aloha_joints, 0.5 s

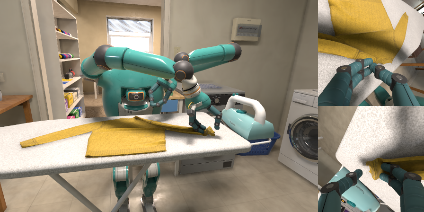R joints 136 16 -100 53 -45 54 5, 557 229 910, 2 49 -87, -64 -66 -39, 37, tips 0 -27 145, 12 29 147, -12 26 146. L joints 133 85 -89 142 -81 43 -27, 382 50 960, 20 -59 -79, -47 -76 45, 0, tips 0 4 145, 12 -4 146, -12 -4 147. Torso joints 367. Camera 1115 -94 1165, -94 22 -28, 22 98 2
[2.329, 1.482, -1.547, 2.472, -1.415, 0.751, -0.477, 0.00, 0.000, 0.004, 0.145, 0.012, -0.004, 0.146, -0.012, -0.004, 0.147, 2.372, 0.282, -1.742, 0.932, -0.792, 0.947, 0.079, 0.30, 0.000, -0.027, 0.145, 0.012, 0.029, 0.147, -0.012, 0.026, 0.146, 0.367]

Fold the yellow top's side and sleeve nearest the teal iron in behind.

[2.329, 1.483, -1.547, 2.470, -1.412, 0.751, -0.481, 0.00, 0.000, 0.002, 0.144, 0.012, -0.002, 0.145, -0.012, -0.002, 0.146, 2.344, 0.186, -1.718, 0.745, -0.778, 1.016, 0.011, 0.30, 0.000, -0.027, 0.145, 0.012, 0.031, 0.148, -0.012, 0.025, 0.146, 0.367]
